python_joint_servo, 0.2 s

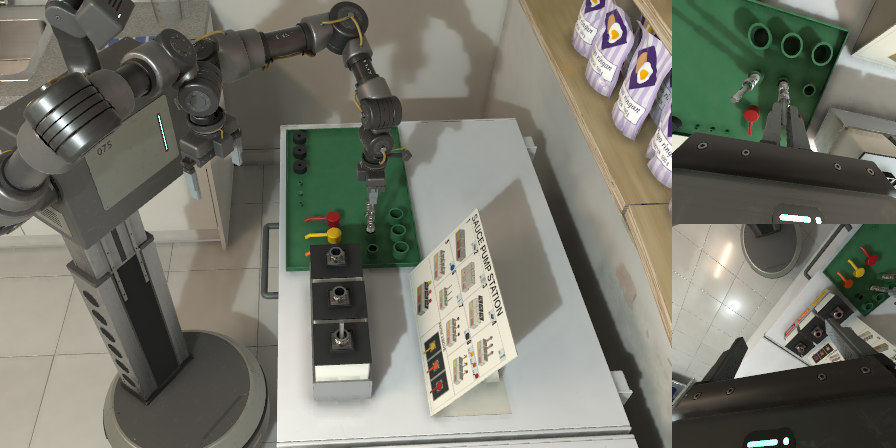R joints 136 -4 -88 112 -67 41 -145, 313 49 542, 0 0 -100, 0 100 0, 110. L joints 92 68 -121 105 -61 -7 -17, 414 492 174, 1 0 -100, 62 -79 0, 9. Torso joints 938. Base. Camera 1050 -587 1434, -39 55 -74, 82 58 0
right.servo_j([2.380, -0.066, -1.529, 1.955, -1.175, 0.723, -2.523])
right.gripper.move(0.110)
left.servo_j([1.607, 1.181, -2.112, 1.825, -1.069, -0.115, -0.292])
left.gripper.move(0.009)
torso.move(0.938)
base.move(0.000, 0.000, 0.000)

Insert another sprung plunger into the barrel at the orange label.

right.servo_j([2.376, -0.065, -1.529, 1.955, -1.179, 0.721, -2.526])
left.servo_j([1.731, 1.167, -2.095, 1.908, -1.192, -0.068, -0.191])
left.gripper.move(0.006)
